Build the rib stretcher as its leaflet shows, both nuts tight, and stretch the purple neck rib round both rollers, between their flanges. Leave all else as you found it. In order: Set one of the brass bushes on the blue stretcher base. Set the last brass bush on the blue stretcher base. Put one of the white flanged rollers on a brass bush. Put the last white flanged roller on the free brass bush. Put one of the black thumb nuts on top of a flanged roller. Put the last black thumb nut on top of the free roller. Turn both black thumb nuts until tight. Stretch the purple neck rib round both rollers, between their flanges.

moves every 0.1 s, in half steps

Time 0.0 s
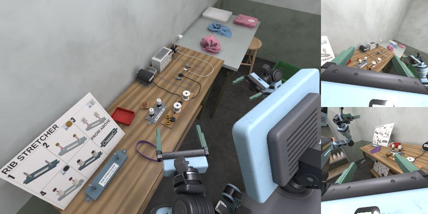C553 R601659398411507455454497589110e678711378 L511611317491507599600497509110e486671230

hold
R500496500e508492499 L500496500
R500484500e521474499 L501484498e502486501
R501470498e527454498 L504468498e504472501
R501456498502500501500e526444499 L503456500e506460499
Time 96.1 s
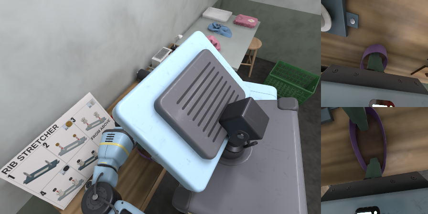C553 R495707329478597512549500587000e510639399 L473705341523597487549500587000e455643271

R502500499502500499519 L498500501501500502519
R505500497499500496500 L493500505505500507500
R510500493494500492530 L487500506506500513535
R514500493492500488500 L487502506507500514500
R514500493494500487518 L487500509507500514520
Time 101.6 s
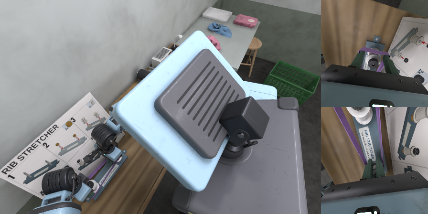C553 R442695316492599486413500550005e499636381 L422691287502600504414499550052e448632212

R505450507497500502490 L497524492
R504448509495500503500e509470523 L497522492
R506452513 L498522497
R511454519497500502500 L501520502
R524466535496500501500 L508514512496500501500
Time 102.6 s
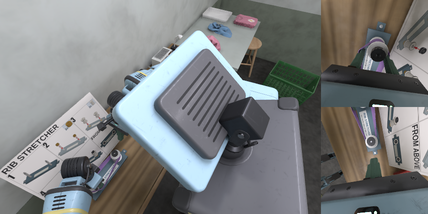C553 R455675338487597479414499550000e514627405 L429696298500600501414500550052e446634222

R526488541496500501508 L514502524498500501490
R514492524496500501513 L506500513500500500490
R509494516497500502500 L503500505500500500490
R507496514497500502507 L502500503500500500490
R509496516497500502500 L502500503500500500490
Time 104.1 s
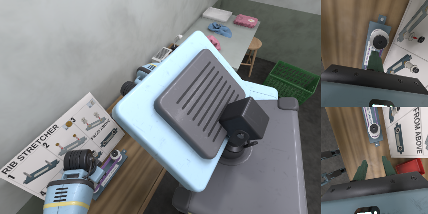C553 R465672344484595474413500550049e525628416 L430690301500600500413499550000e445632225

R561490472500500500517 L502432492500500500521
R552492476 L503436473
R537494484 L505442451499500498540
R520498491 L509450433499500498529
L512456429500500500528
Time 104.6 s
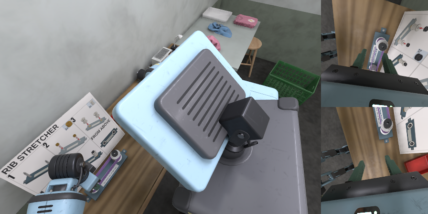C553 R476670340484595474413499550060e528626418 L432673289500600500413500550053e447624215

L508466441
L505478458e513486459
L502488479
hold
hold
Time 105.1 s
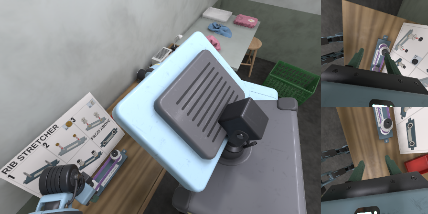C553 R475670340484595474413500550060e527626418 L433669281499600500413499550060e450621206

L500502500
hold
hold
hold
hold
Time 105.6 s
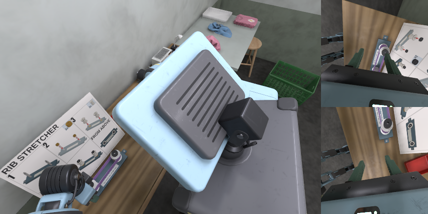C553 R475670340484595474413500550060e527626418 L433669281500600500413500550060e450622206

hold
hold
hold
hold
hold
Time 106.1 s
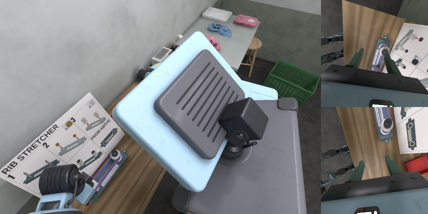C553 R475670340484595474413500550060e527626418 L433669281500600500413500550060e450622206

done
